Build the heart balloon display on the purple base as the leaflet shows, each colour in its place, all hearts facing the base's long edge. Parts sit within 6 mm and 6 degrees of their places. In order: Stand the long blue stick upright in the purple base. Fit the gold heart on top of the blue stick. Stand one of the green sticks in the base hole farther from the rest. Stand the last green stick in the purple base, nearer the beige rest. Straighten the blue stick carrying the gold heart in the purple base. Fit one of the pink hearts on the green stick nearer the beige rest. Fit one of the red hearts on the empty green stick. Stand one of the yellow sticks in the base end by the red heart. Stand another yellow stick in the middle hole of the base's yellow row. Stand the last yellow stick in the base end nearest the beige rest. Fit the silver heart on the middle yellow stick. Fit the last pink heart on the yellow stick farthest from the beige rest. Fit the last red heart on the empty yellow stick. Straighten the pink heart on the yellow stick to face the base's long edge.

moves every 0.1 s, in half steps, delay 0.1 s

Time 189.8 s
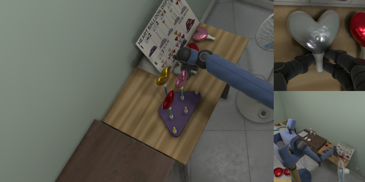C563 R517874459514597522558474578014t500481676i515518678m485516677e613806365

Ri500479491
Rt500522490i500482493m500485494
Rt500519492i500485494m500488495
hold
Rm500488496
hold
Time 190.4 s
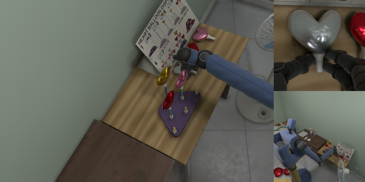C563 R517874459514597522558474578013t500481676i515518678m485516677e613806366

R501496498
hold
R502496497
hold
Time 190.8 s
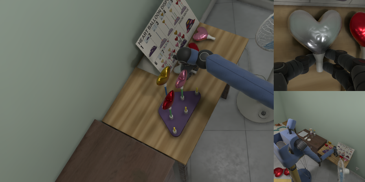C563 R517874459514597522558474578013t500482675i515518678m485517677e613806365

hold
R497466489504500505500
R499436481507500511500
R527436474514500520500
